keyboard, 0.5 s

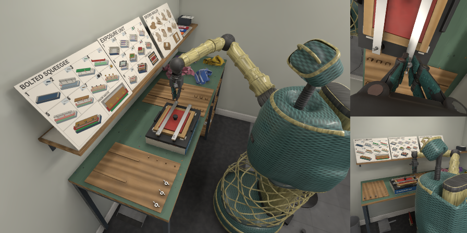R 22 762 1040, 1 100 0, -94 1 34, 12. Camera 937, 1 68 74, 100 -2 0

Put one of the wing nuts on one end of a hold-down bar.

> f9 w2 x12
